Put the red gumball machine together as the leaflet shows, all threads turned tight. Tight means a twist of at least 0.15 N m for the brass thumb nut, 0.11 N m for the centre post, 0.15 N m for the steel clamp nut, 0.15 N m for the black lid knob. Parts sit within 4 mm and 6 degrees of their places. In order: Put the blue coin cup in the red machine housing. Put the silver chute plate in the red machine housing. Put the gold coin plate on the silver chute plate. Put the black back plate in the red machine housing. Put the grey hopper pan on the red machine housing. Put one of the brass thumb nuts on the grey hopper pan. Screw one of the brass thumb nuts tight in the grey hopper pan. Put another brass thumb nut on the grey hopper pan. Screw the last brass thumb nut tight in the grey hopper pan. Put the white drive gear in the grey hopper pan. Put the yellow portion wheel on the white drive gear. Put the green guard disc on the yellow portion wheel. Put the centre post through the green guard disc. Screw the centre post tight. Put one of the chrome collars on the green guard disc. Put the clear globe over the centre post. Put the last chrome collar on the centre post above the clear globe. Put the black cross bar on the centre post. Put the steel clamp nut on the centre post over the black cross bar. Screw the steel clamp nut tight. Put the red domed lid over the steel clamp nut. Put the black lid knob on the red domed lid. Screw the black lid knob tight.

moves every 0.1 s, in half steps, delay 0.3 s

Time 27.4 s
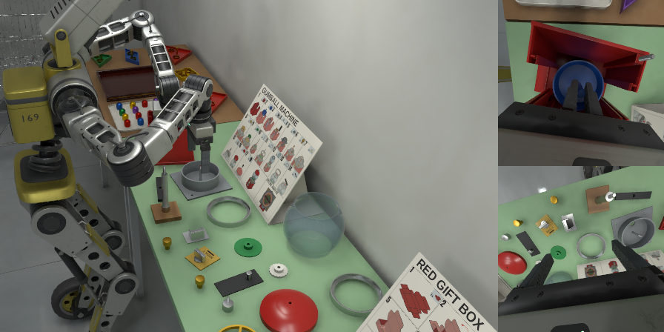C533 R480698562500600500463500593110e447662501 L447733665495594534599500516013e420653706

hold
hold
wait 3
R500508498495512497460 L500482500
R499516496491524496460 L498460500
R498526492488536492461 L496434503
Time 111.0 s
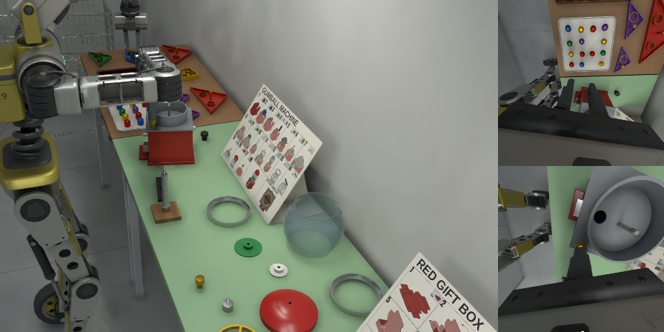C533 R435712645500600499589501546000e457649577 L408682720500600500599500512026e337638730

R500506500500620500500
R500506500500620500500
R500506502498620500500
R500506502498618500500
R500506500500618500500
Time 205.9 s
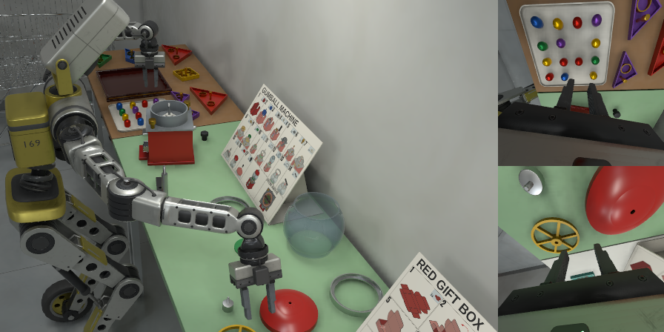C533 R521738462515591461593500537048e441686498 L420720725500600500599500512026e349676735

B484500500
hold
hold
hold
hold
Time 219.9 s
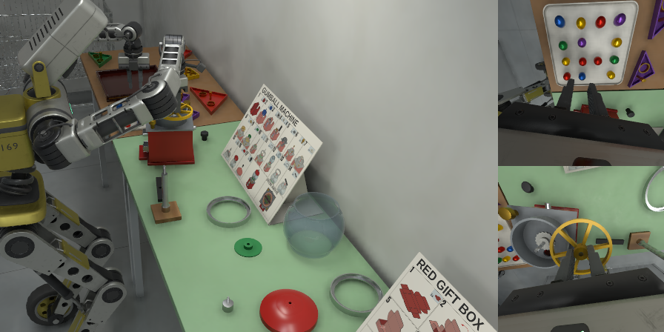C533 R453699646500600500538500408024e451656575 L408719720500600500599500512026e338676730

R481504557500524498500
R490512531500512498500
R498518511
R502514500
R500506500500500502500
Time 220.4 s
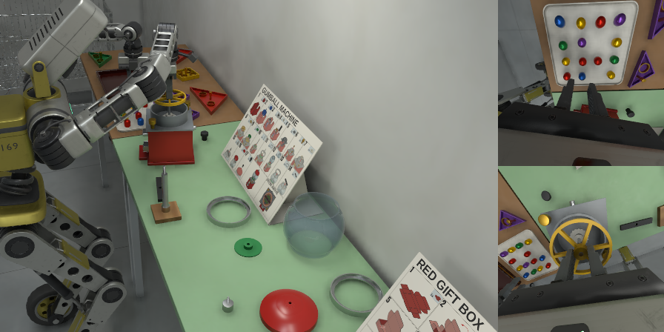C533 R447699663501600500515500401024e442656592 L408719720500600500599500512026e338676730

R500502500
R500502500500500500500
hold
hold
hold
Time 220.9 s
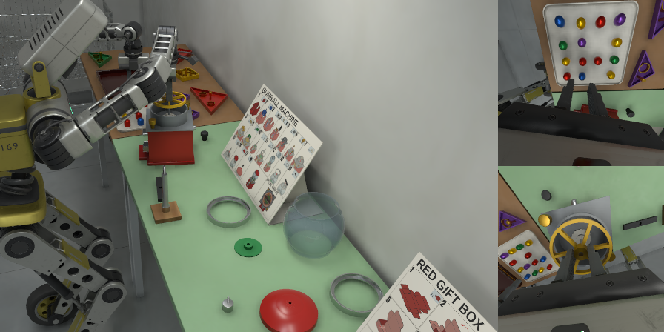C533 R447701664500600500515500401024e443657592 L408719720500600500599500512026e338676730

R500500498
R498502498
R498504498
R498508500
R500508500
R500508500
R500508500
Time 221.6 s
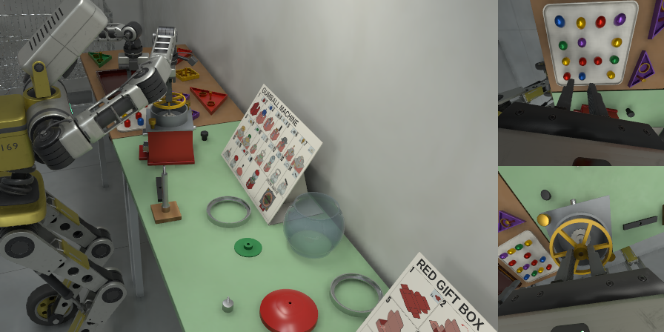C533 R447702663500600500515500401024e443657592 L408719720500600500599500512026e338676730

R500508500
R500506500
hold
hold
hold
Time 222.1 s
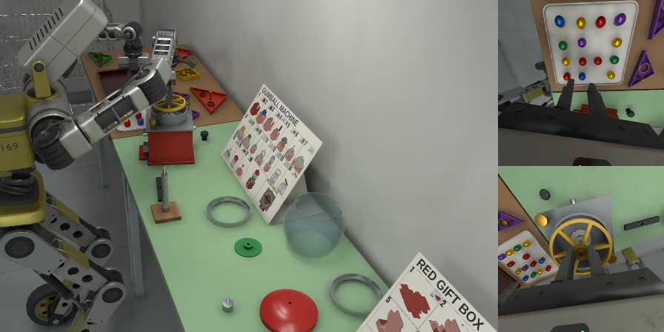C533 R447705663500600500515500401024e444658592 L408719720500600500599500512026e338676730

R502514500
R502530500
R500536500
R500534500500502500500
R500528500
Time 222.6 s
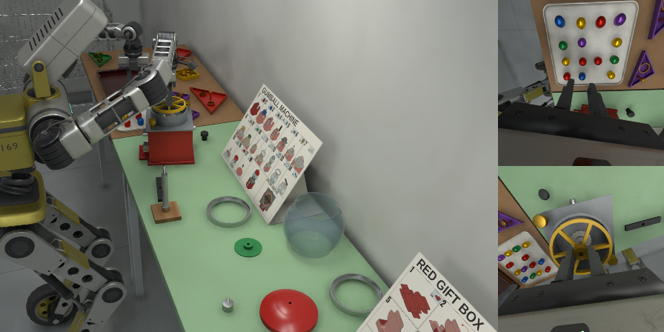C533 R447708663500600500515500401024e445659591 L408719720500600500599500512026e338676730

R500520498
R500510500
hold
R500502500
hold
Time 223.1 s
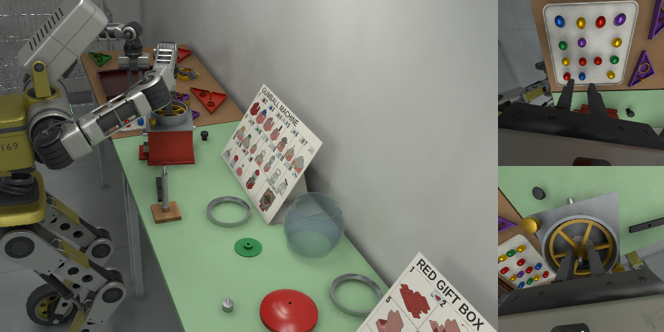C533 R447714663500600500514500401024e446662591 L408719720500600500599500512026e338676730

R500502500498500500513
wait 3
R500500502
R500494502
R500488500
R500488498
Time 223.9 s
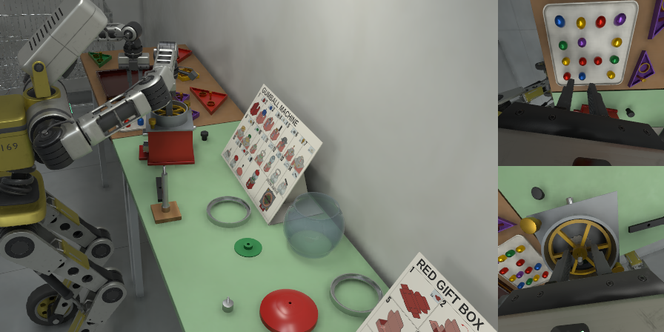C533 R447714663500600499514499401037e446662591 L408719720500600500599500512026e338676730

hold
hold
hold
hold
R500480500500500500510
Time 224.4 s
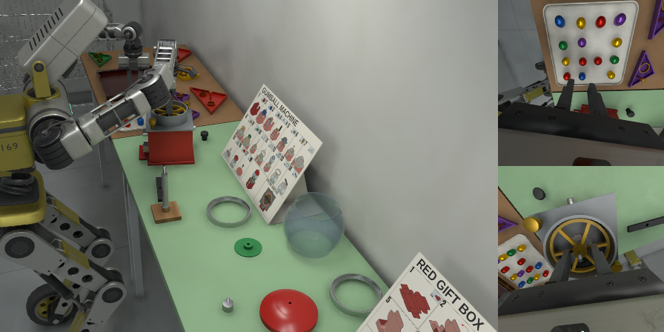C533 R447712663500600499514499401037e446661591 L408719720500600500599500512026e338676730

R500456500
R501434496
R509426484
R528454454500502500500
R542494424500506500500
R552520410500506500500
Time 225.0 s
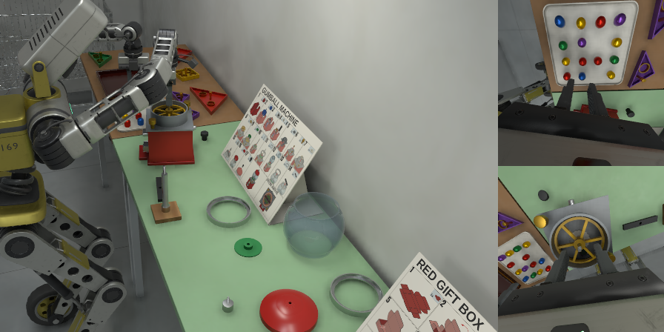C533 R448700661500600499514499401047e443656591 L408719720500600500599500512026e338676730

R552530410500506500500e537506407
R550534411500506500500
R550534411500506500500
R550534411500506500500
R550534411500506502500
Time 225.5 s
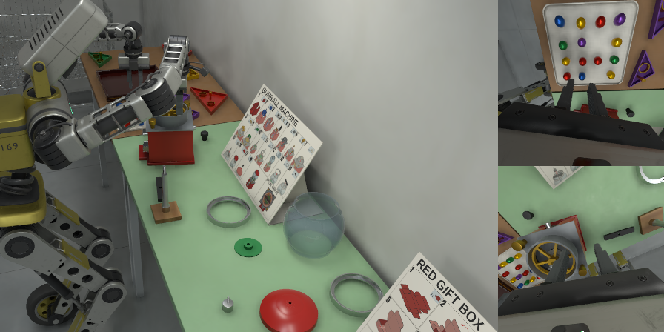C533 R461703639500600500508500400047e453656567 L408719720500600500599500512026e338676730

R552534410498506500500
R550534411498506500500
R550532413500506500500
R550532411500506500500
R550534411500506500500
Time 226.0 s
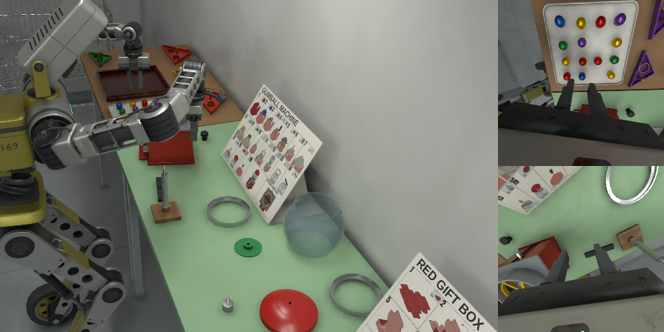C533 R475713614500600500503500400047e457663544 L408719720500600500599500512026e338676730

R550534413500506500500e486518440
R552532412500506500500
R552532410498506498500
R550534411498506498500
R550534411500506500500
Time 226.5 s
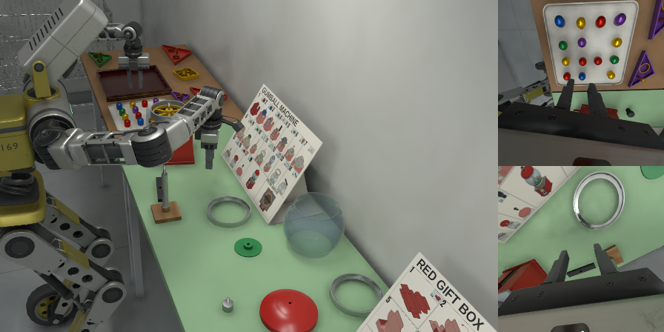C533 R489722589499600501497501400047e454670526 L408719720500600500599500512026e338676730

R550532411500506500500
R550534411500506500500
R550534413500506500500
R550532413500506498500
R549530417500506498500
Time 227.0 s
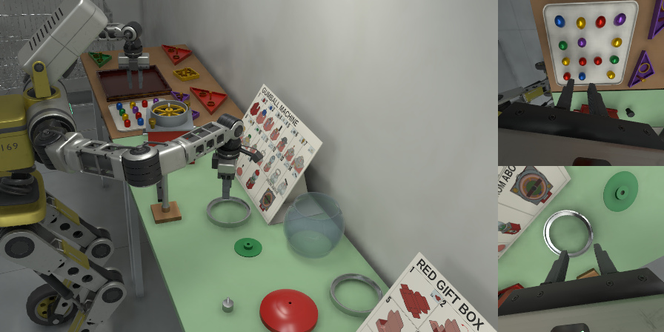C533 R503731565499600501491501400047e450676516 L408719720500600500599500512026e338676730

R544530424
R537528438500504500500e503508504
R527524452e503502505
R513524473e503504504
R505522493e502510502
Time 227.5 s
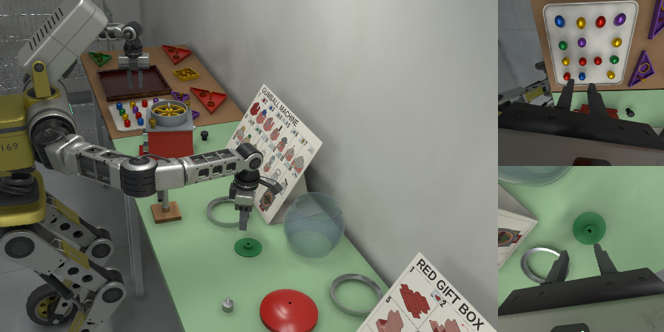C533 R515740543500600501486501401047e449681514 L408719720500600500599500512026e338676730

R500514500
R502506500500502498500
hold
R500500500
hold
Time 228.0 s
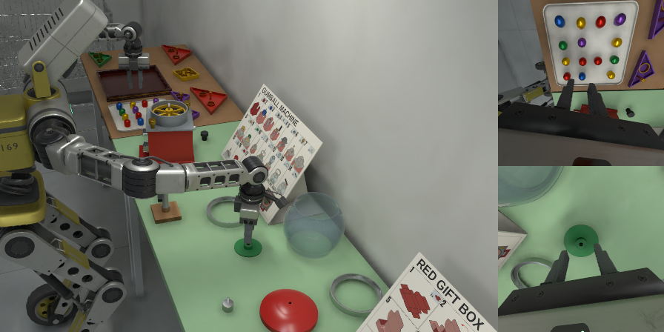C533 R517744540500600501486501401047e450682514 L408719720500600500599500512026e338676730

hold
R498516502498500500500
R498532502
R498538500
R500536500
R498530500
R500522500
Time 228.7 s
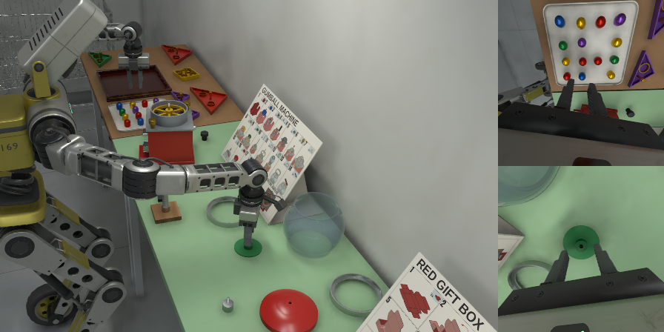C533 R517749540500600500485500401047e450684515 L408719720500600500599500512026e338676730

hold
hold
hold
R500500500
R500500500500500500460
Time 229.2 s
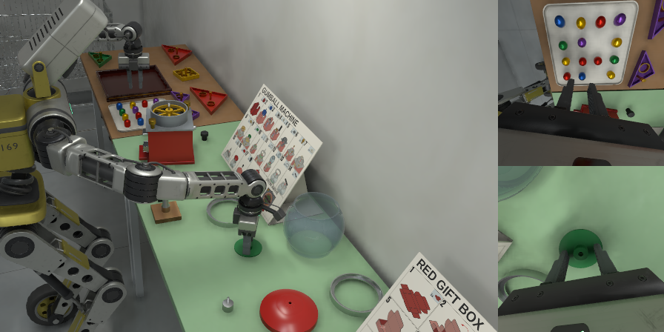C533 R517755540500600500485500401047e451686515 L408719720500600500599500512026e338676730

R500500500500500502460
R500500500500500502467
hold
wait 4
R499482504500496500500
R494462511500490500500
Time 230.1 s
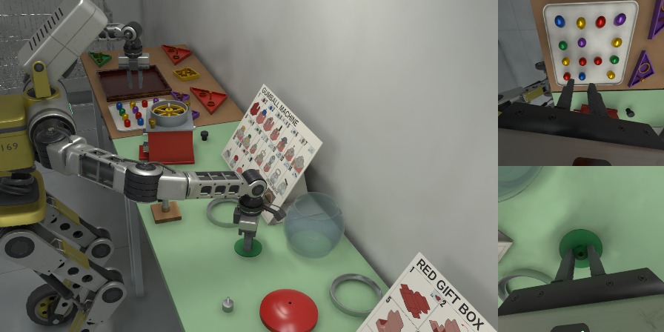C533 R517755540499600500485500401024e451686516 L408719720500600500599500512026e338676730

R483456530500472500500
R471464551500454500500
R466468564500444500500
R462468567500440500500
R461468569500438500500
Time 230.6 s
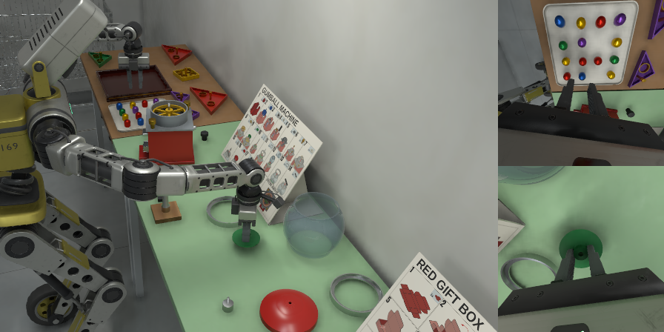C533 R513747546500600500506500400024e450683514 L408719720500600500599500512026e338676730

R461468569502436502500e504482509
R463468569502436502500e507480515
R463468569500438500500
R462470567500438500500
R463468569500438500500
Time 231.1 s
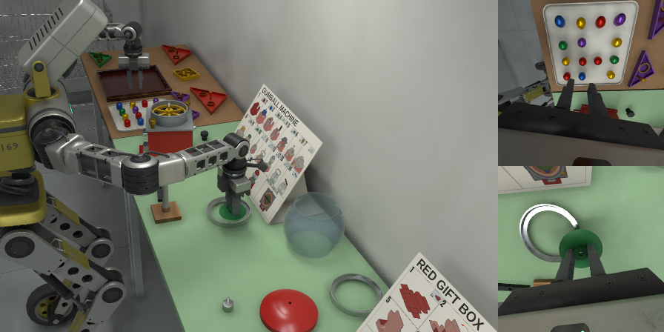C533 R503738565500600500561500421024e450678516 L408719720500600500599500512026e338676730

R463468569500438502500
R461470569500438502500
R461470569502438500500
R462468567500438500500
R462468567500438500500e513480544
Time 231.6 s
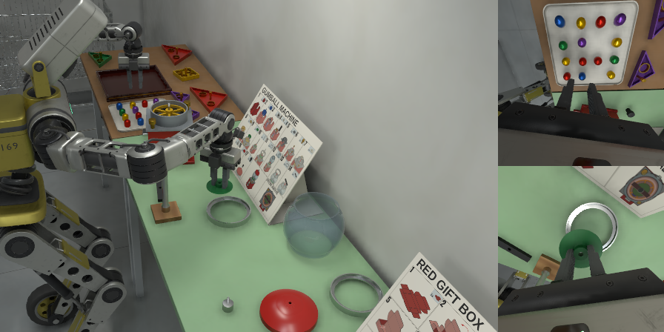C533 R492729584500600500595500469024e453675523 L408719720500600500599500512026e338676730

R463468569500438500500e511480545
R463470569500438500500e509480547
R463470569500438502500
R463468569500438502500
R460468567502438500500
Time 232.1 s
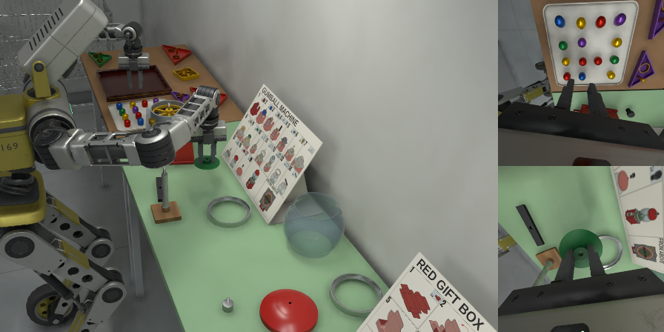C533 R482721602500600500596500528024e457670535 L408719720500600500599500512026e338676730

R462468567502438500500
R463470569500438500500
R463470569500438500500
R461468569500438500500
R462468567500438500500
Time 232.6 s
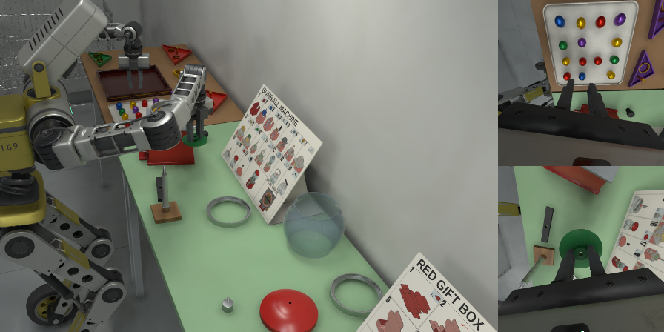C533 R471712621500600500563500577024e458666551 L408719720500600500599500512026e338676730

R463470569500438500500
R463472569500438500500
R463474569502436500500
R462478567502436500500
R462482567500438500500
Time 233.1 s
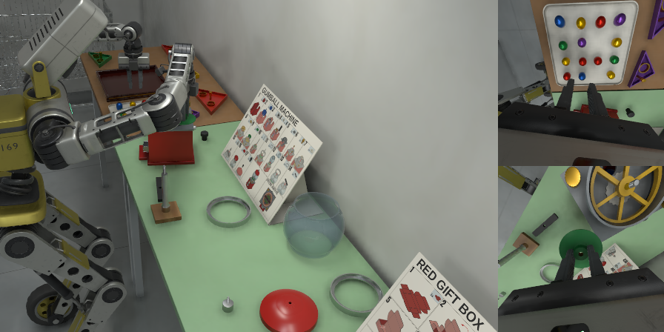C533 R460704640500600500509500600024e455663570 L408719720500600500599500512026e338676730

R464488564500442500500
R467496560500446500500
R473500550502454500500
R479504539502464500500
R488514521500478500500
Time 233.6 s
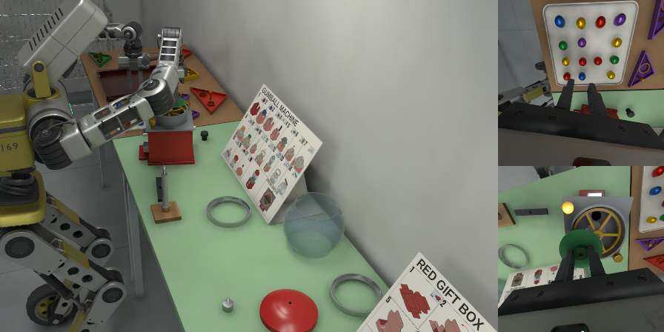C533 R450699658499600500453500588024e448662588 L408719720500600500599500512026e338676730

R495520507
R498514502
R500506500
hold
hold
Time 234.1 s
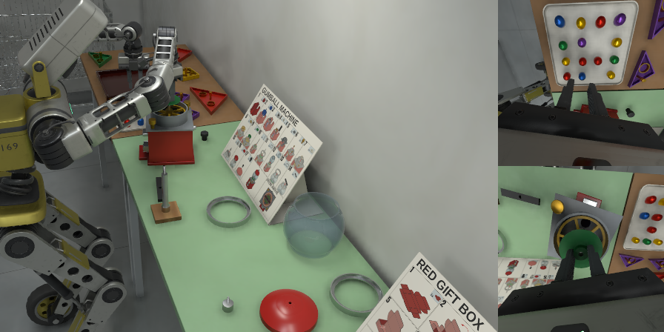C533 R447702663500600500438500579024e445664593 L408719720500600500599500512026e338676730

hold
R500500500
R502504500502500498500
R502506500
R500508500
R500510500
R500510500
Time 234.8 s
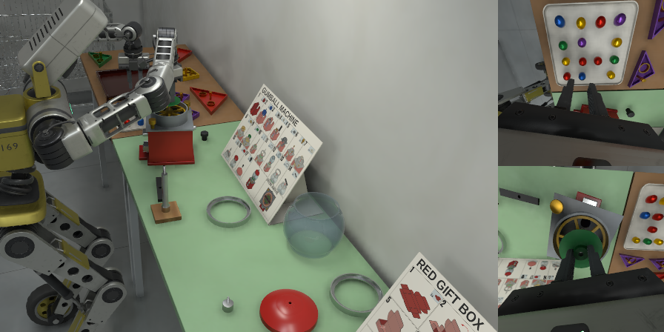C533 R447703663501600500438500579024e446664593 L408719720500600500599500512026e338677730

R500510500
R500510500
R500510500
R500510500e502498498
R500510500
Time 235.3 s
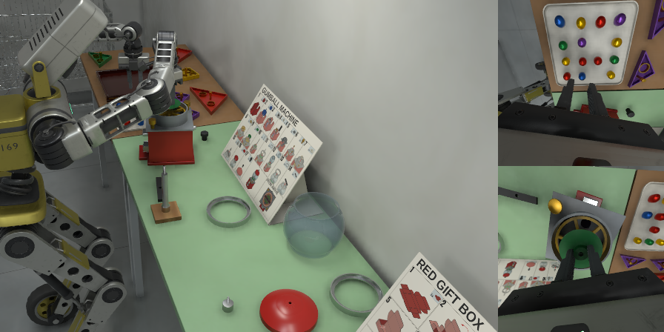C533 R447706663501600500438500579024e447666592 L408719720500600500599500512026e338677730

R500510500
R500510500
R500510500
R500510500
R500510500
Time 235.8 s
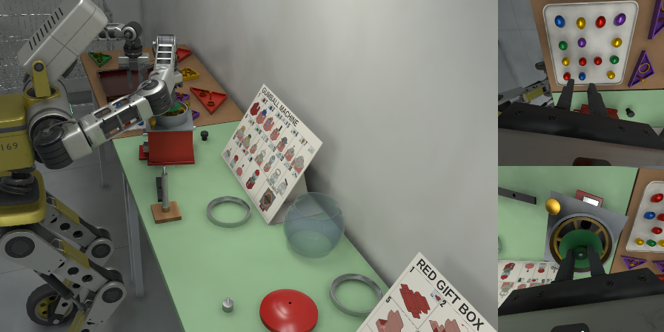C533 R447709663501600500438500579024e447666592 L408719720500600500599500512026e338676730

R500508500
hold
hold
R500502500500500500513
hold
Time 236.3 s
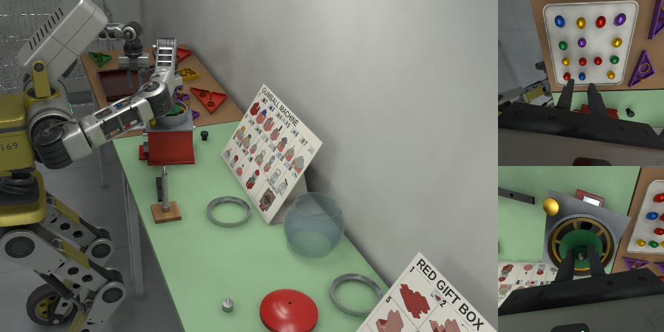C533 R447711663501600500438500579024e448667592 L408719720500600500599500512026e338676730

hold
hold
R500500500
R500492500
R500486500
R500490500
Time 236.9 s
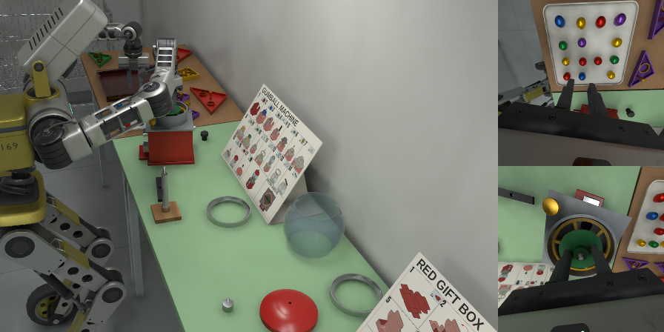C533 R447711663500600500438500579037e448667592 L408719720500600500599500512026e338676730

hold
hold
hold
R500480500500500500504
R500458498
R500438490500502500500
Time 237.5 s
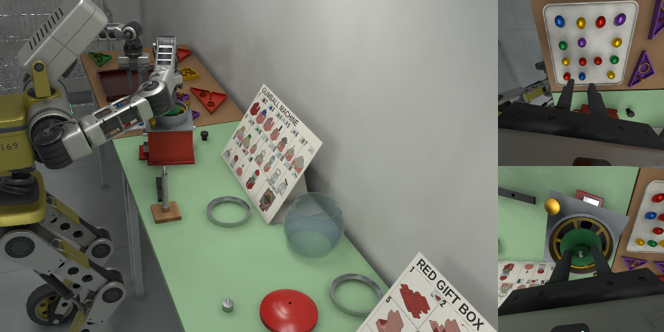C533 R447709663501600501438500579037e447666592 L408719720500600500599500512026e338676730

R503434475500506500500
R507456442500516500500
R507486411500524500500e533472408
R508504396500526500500e532476392
R508510395500526500500e528490395
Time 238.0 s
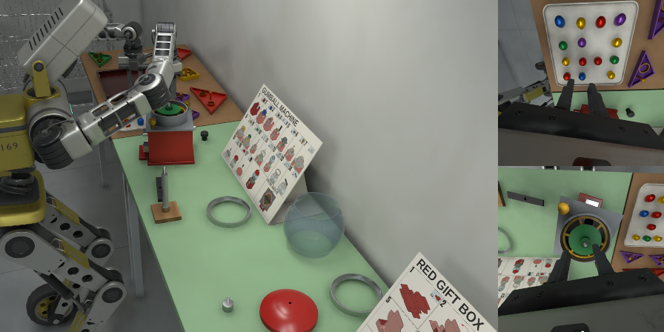C533 R448696657501600500443500582041e448660587 L408720720500600500599500512026e338676730

R508512396498528502500
R508512395498528502500
R508514395498528502500
R508512396498528500500
R508512396498528500500
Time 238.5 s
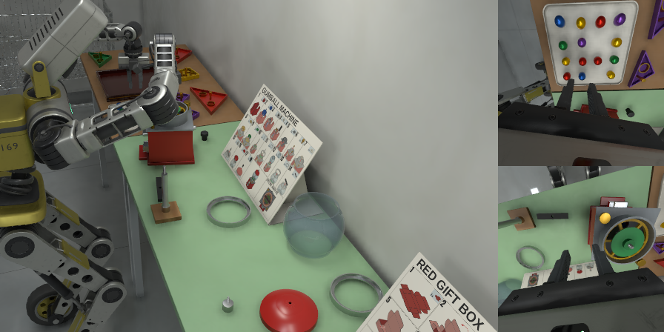C533 R450698628501600501466500594041e455658558 L408719720500600500599500512026e338676730

R508512396500526500500e483514395
R508512396500526500500e476516397
R508510396498526502500e470522402
R508512396498526502500e465528405
R507516401498526500500e460532410
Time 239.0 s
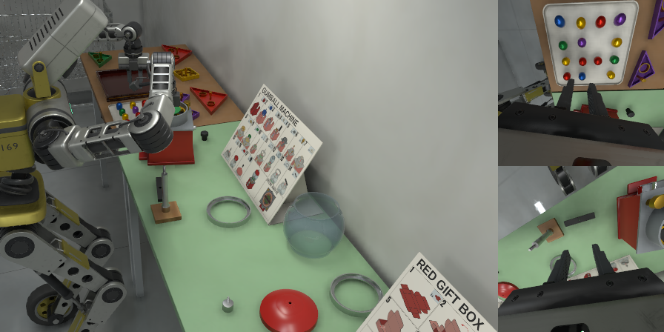C533 R452701600501600501491499600041e452662529 L408719720500600500599500512026e338677730

R506532417498522500500
R504546438498516500500
R504554467500510500500
R502552489
R500542500
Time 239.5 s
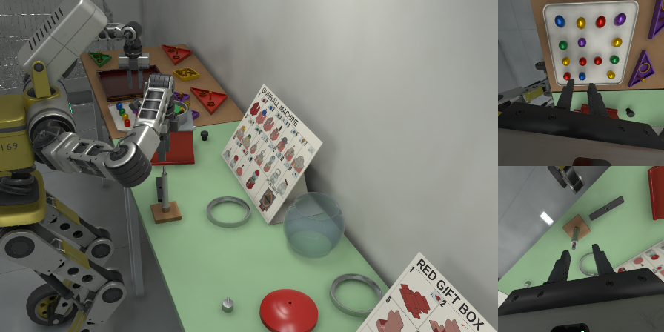C533 R454708576500600500513500599041e442671507 L408719720500600500599500512026e338676730

R500528502
R500514502
R500506500
hold
hold
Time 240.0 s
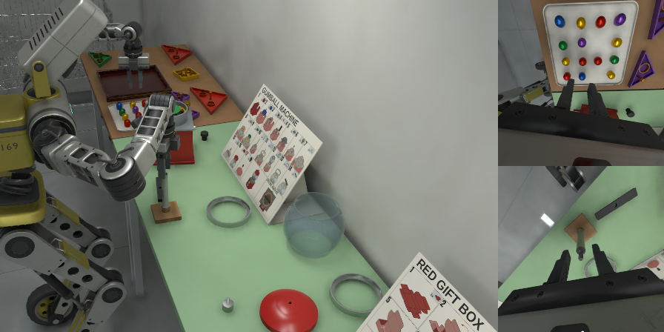C533 R454718574500600500515500599041e441676504 L408719720500600500599500512026e338676730

hold
R500514500498500500500
R500530500
R500540500
R500538500
R500530500
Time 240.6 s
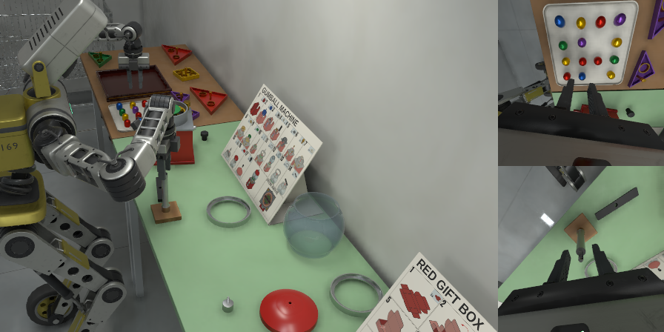C533 R454721574500600499514501599041e442677504 L408719720500600500599500512026e338676730

R500520500
R500510498
hold
R500500500
hold
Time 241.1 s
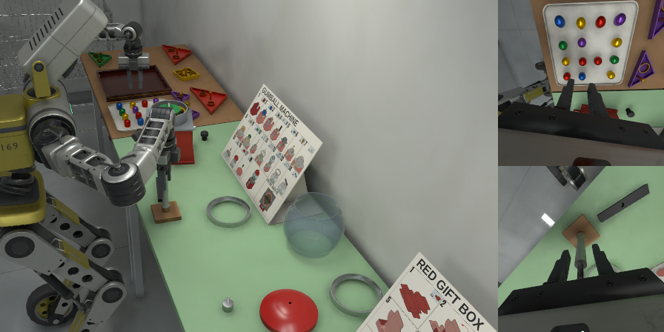C533 R454729574500600499514501599041e441679504 L408719720500600500599500512026e338676730

hold
hold
hold
R502500502
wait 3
R500500500500500500460
R500500500500500500460
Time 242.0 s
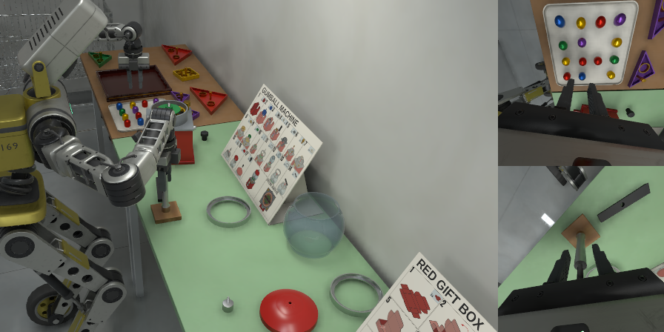C533 R455729574500600499514501599041e442679504 L408719720500600500599500512026e338676730

R500500500500500500476
hold
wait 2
R500482498
R498460500e498480502
R498438513500496500500e507470513
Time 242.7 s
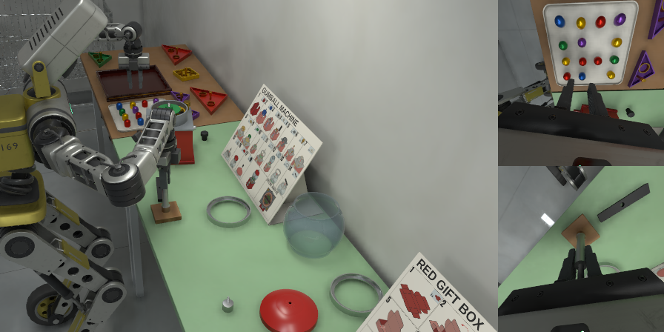C533 R455729574500600500514500599017e442679504 L408719720500600500599500512026e338676730

R497426527500490500500e518466529
R496432554500482500500e532462551
R495442576500474500500e541458573
R493450589500468500500e539456586
R492452591500468500500
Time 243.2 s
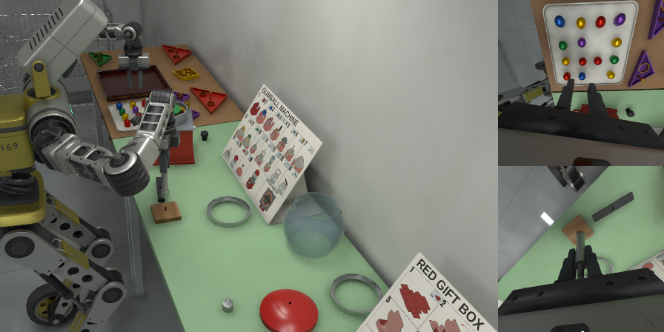C533 R454713580500600500507500600017e445672510 L408719720500600500599500512026e338676730

R492452591502468500500
R494454591502468500500
R494454593500468500500
R492454593500468500500e504466595
R492454591502468500500e494464591
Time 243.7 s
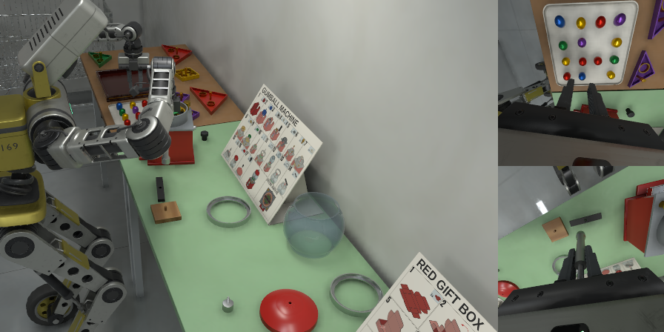C533 R452700605500600500477500597017e454661535 L408719720500600500599500512026e338677730

R493454589502470500500e483458587
R494454591502468500500e475462591
R492454593502468500500e467462592
R492458593500468500500e460468596
R494462593500468498500e456480598
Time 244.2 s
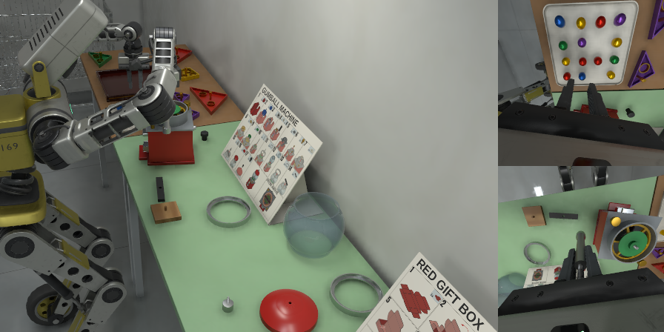C533 R450687631500600500448500586017e451651561 L408719720500600500599500512026e338676730

R495472589502468498500e456496596
R494480583502472500500e453504593
R496490570502476500500
R496500554502482500500
R500510531500490500500
